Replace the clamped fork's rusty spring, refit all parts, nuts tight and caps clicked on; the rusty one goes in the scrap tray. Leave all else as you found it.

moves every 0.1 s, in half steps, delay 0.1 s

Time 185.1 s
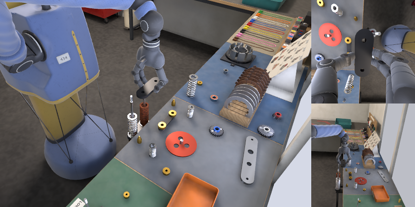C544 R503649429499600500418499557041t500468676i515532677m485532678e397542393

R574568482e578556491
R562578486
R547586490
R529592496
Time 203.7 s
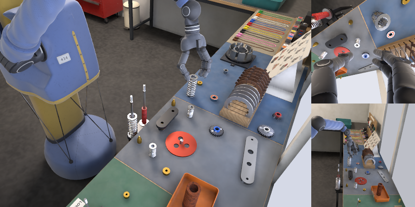C544 R550648456516593466590500543054t500461676i515538678m485538678e437543439

R510520590e530514557
R509544568e536528531
R506550541
R500538517
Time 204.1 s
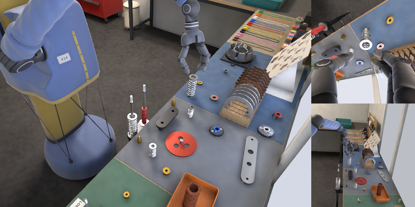C544 R552655474516593466590500543054t500461676i515538678m485538678e443545454

R496522505
hold
hold
R498498501
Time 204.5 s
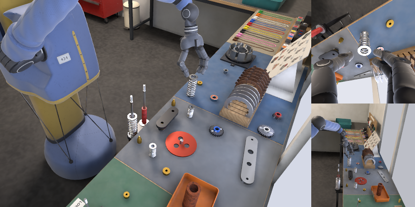C544 R552659475516593466590500543054t500461676i515538678m485538678e445547453

hold
hold
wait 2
R501510502
R503524500
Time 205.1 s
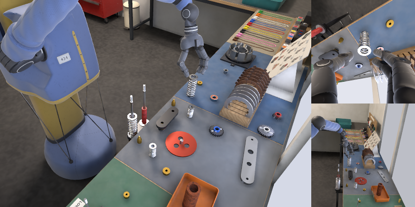C544 R552659475516593467590500543054t500461676i515538678m485538678e445547453

R503534500
R500536500e517518500
R498528501e513514500
R498516504
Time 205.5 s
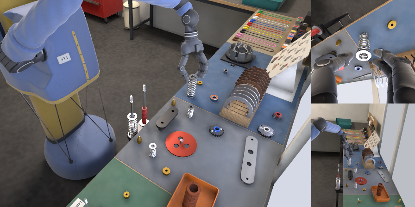C544 R553666474516593466590500543054t500461676i515538678m485538678e448550452

R497506502500500500500
hold
hold
hold
hold
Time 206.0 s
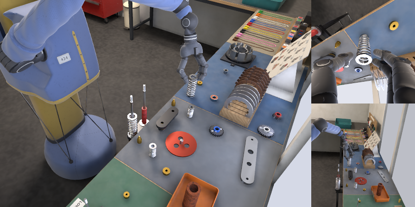C544 R553669475516593466590500543054t500461676i515538678m485538678e449551452

R500498500t500502500i500499500m500498500
R500498497t500509498i500493499m500492498
Rt500503500i500498500m500497500
Rt500511498i500491499m500491499
Rt500497502i500501501m500502501
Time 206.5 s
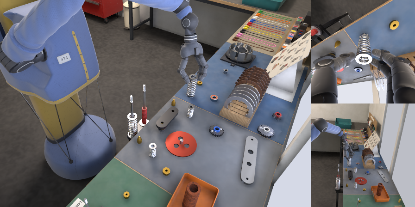C544 R553669474516593466590500543045t500466675i515534677m485533677e449552452

Rt500496501
Rt500497502i500502501m500497501
hold
Rt500501500m500495500
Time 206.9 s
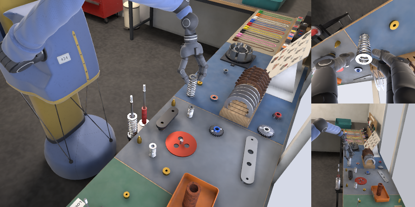C544 R553669474516593466590500543045t500465677i515534678m485532678e449552452

Rt500499500i500499500m500494500
Rm500494500
hold
Rt500501500m500499500
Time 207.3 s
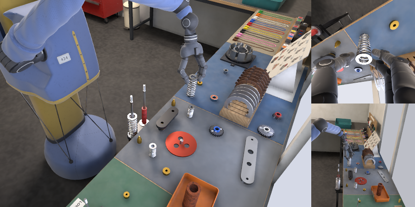C544 R553669474516593466590500543042t500465677i515534678m485525679e449552452

Rt500510497i500493498m500493497
Rt500519494i500486496m500487495
Rt500524491i500481494m500482493
R498494501t500516495i500487497m500487496
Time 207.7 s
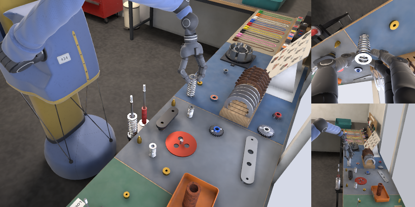C544 R553669474516593466590500543033t500471675i515530677m485522677e449552452

R498480501t500514496
R498462501t500515496
R490440497t500518494i500485496m500486495
R480422493t500521493i500484495m500484494e467464500
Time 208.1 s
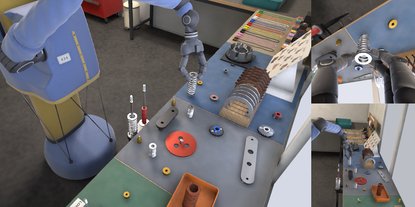C544 R553664474516593466590500543032t500471676i515529677m485522677e448550452

R458418481t500522492i500483495m500483494e453454487
R438424471i500482495e440452470
R427432462m500482494e433456457
R422438459e433458453
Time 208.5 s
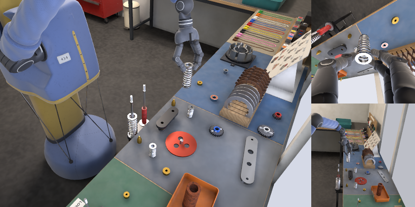C544 R543648469517593466590500543032t500471676i515529677m485521677e436540448

R419440458e430460453
R419442458e427462455
R420442460e426466461
R418440461e421468461
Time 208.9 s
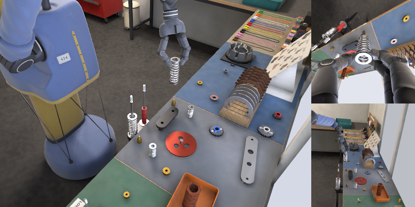C544 R525636459517593466590499543032t500471676i515529678m485521677e419530437

R420440463e421472464
R421442461e418470471
R421444461e405460496
R422450463e406464501
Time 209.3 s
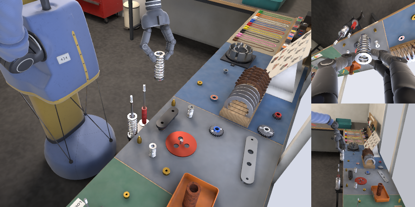C544 R507623450517593467590499544032t500471676i515529678m485521677e400523428

R433480470e434484479
R448514474e464502465
R472532483e491510472
R490532497e507510482
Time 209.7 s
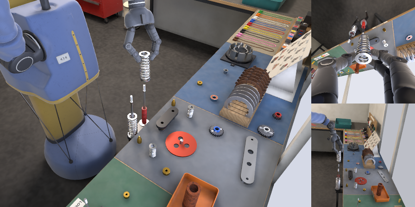C544 R494622442517593467590499543032t500471676i515529678m485521677e383518424

R498516504
R499500506
hold
hold
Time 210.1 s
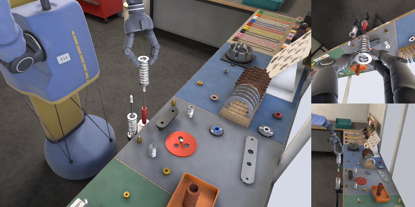C544 R493626442516593466590500543032t500471676i515529678m485521677e384519422

R500504500504500502500
R503514498505500504500
R504530499504500502500
R502546503
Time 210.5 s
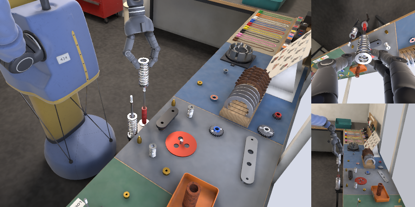C544 R494629441515594469590500543032t500471676i515529678m485521677e385521420

R500556503e527520480
R500562503e530520480
R498566504e533524478
R498568504e535526476
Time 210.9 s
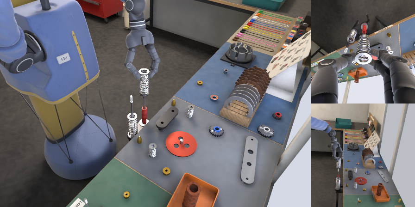C544 R494643442515594469590500543032t500471676i515529678m485521677e391525416

R498564501e534526479
R500560503e534526482
R498548504e528522484
R498532504e520516487
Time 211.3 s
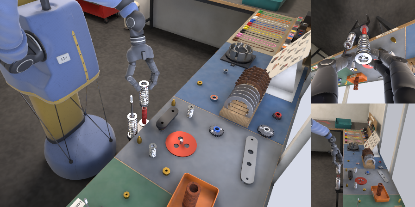C544 R494658441514594469590500543032t500471676i515529678m485521677e399530412

R498512504e510510493
Re504506495
hold
R500496503
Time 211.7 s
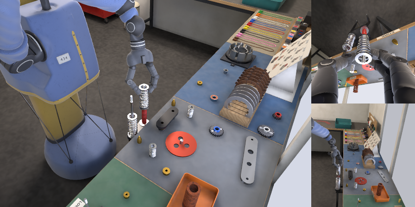C544 R494661442515594469590500543032t500471676i515529678m485521677e401532411

hold
hold
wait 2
R501498504i500481494m500483494
R502502503
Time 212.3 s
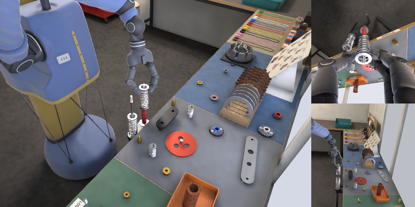C544 R494661441515594469590500543032t500471676i515529678m485521677e401532411

R502504503
R501504502
R500504503
R500502503
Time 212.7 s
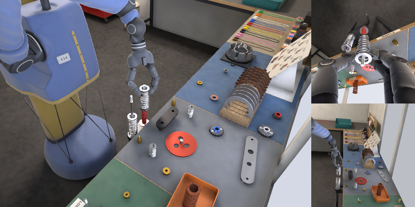C544 R495663441515594469590500543032t500471676i515529678m485521677e403533411

R500502503
R500504503
hold
hold
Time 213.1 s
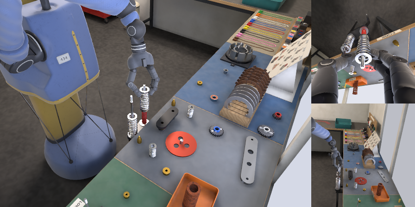C544 R495665441515594469590500543032t500471676i515529678m485521677e404534410

hold
R500508503
R500522503e517510500
R500540500497500500500e528516497
R500552500e537526492
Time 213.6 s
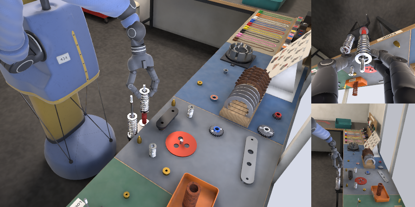C544 R495668441515594469590500543032t500471676i515529678m485521677e405534410

R500560500e540532490
R500560503e537532490
R500550503e533528490
R500538503e527522492
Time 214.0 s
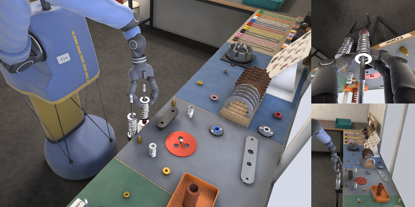C544 R495681441515594468590501543032t500471676i515529678m485521678e414540409

R500522503
R500512503
R500504503
hold
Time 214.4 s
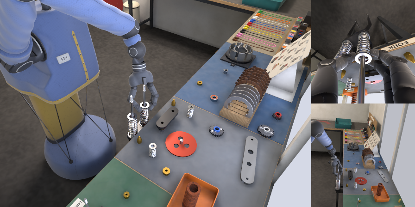C544 R495688441515594468590500543032t500471676i515529678m485521678e418543408

hold
R500498503t500511497i500490497m500491497
Rt500499500i500499500m500499500
Rt500499500i500501500m500501500
Rt500498500i500503500m500503500
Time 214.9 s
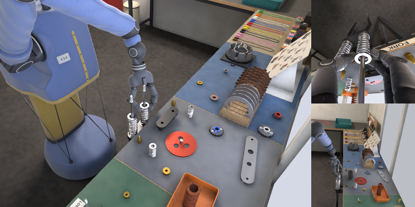C544 R495688441515594468590500543035t500468676i515530678m485522678e418544408

Rt500497500i500504500m500504500
Rt500492500i500508500m500513500
Rt500490500i500508500m500515500
Rt500494500i500505500
hold
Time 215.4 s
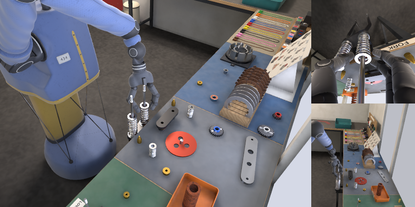C544 R495688441515594468590500543051t500461676i515537678m485532678e418544408

hold
R498488501
R500472503
R500450503
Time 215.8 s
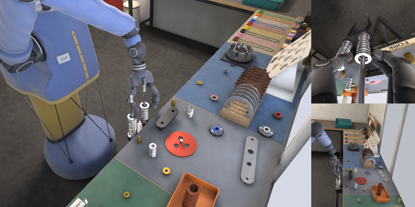C544 R495687441515594468590500543057t500459676i515539678m485539678e417543408

R500428503e459470508
R500414503e451462514
R500408503e450464513
R500412503e454468512
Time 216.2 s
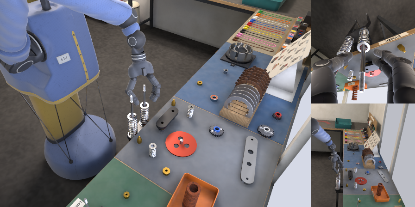C544 R495673441515594468590500543057t500459676i515539678m485539678e408536410

R501412502e456470515
R503410500500496500500e455472513
R504412499501488502500e454476505
R512436493504470505500e457492482
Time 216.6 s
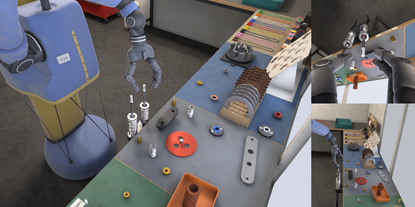C544 R495653441516594469589500545057t500459676i515539678m485539678e397529413

R524480485508442507500e467516450
R534516475510422510500e477532430
R537532472510416510500e491540432
R538536477508416511500e504540442
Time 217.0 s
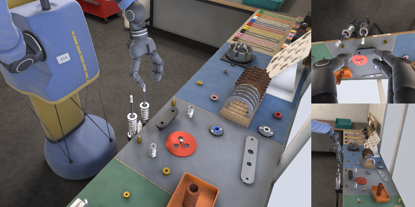C544 R500647437520596481565501576057t500459676i515539678m485539678e389530405

R536536478507416512500e517536460
R537536480504414512500e530528477
R536536478500414513500e543522498
R538536477498414514500e555514517
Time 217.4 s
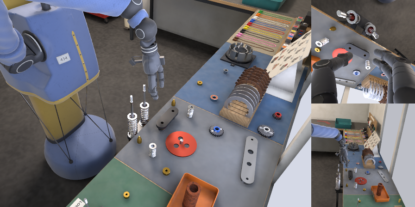C544 R508656432517599499506500600057t500459676i515539678m485539678e393537397

R537536480497416512500e562508533
R537536480494416512500e567502547
R534546479493422510500e573522531
R531562484492430506500e572550496
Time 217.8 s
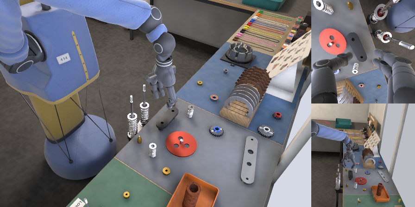C544 R517664426505600504444500583057t500459676i515539678m485539678e406538405

R520564487494452505500e560560473
R509546496496480501500e535552464
R500524503497494500500e518534471
hold
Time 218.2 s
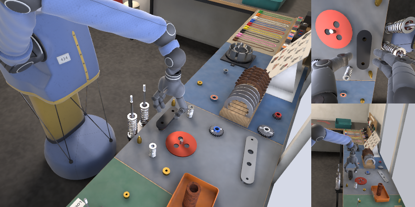C544 R521677423500600501418499557057t500459676i515539678m485539678e418549401

R499498506
hold
hold
hold
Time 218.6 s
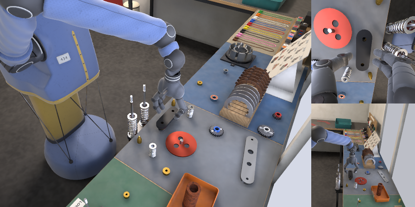C544 R521678424500600500418500557057t500459676i515539678m485539678e419550400

hold
R500506503e505516486
R500516503e510528477
R500524503e511532474
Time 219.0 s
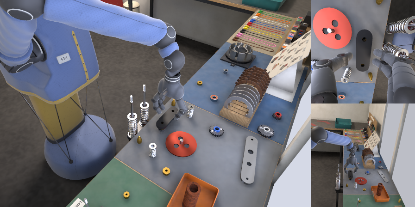C544 R521680424500600500418500557057t500459676i515539678m485539678e419551399

R500524503e512530476
R500520503e510524483
R500512503
hold
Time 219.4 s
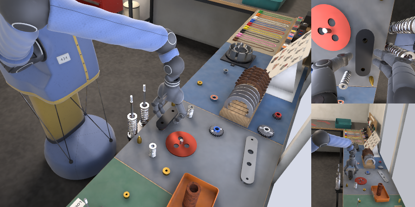C544 R521685423500600500418500557057t500459676i515539678m485539678e421557395

hold
hold
R500498503
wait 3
Rt500504500i500495500m500495500
hold
hold
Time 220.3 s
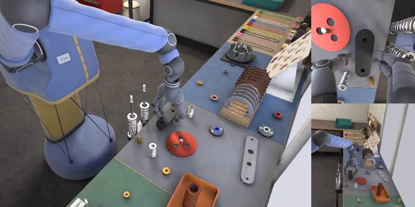C544 R521686423500600500418500557056t500460676i515538678m485538678e421557394

Rt500504500i500495500m500495500
Rm500495500
Rt500504500i500495500
Rt500504499i500497499m500497499
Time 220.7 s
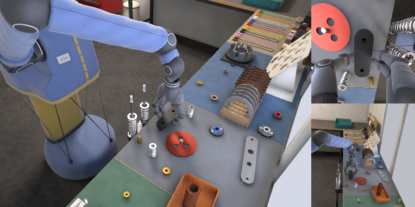C544 R521686423500600500418500557046t500464676i515533678m485533678e421557394

Rt500516496i500488497m500489497
Rt500527491i500480494m500480494
Rt500530489i500477493m500477493
R498488504t500530489i500476493m500476493
R498474504i500476492
R498452504
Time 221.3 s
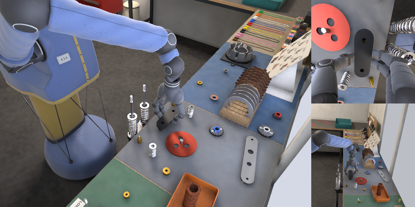C544 R521685423500600500418500557042t500467676i515531678m485531678e421557394

R494432505m500476492
R486416505e469462516
R478414507e464460515
R467416512e457460512
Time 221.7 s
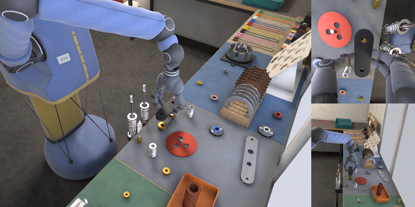C544 R519670424500600500418500557041t500467676i515531678m485531678e416551397

R452418516500500500500e448460507
R440424517e440462503
R430430520e436466498
R425436523e432470496
